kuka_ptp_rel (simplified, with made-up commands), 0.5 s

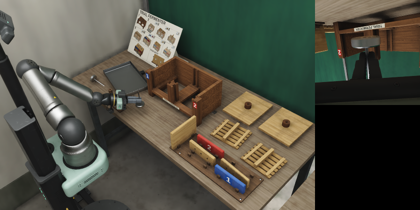R joints -93 64 -57 140 -101 28 15, 462 81 105, 82 -53 -23, 55 84 1, 5. Torso joints 503. Base. Camera -274 -1039 1234, 45 60 -66, 74 -66 -9

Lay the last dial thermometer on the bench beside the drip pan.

PTP_REL {A1 0.95, A2 -15.43, A3 -4.39, A4 -6.83, A5 17.76, A6 -10.90, A7 -24.10}
GRIP(0.0)
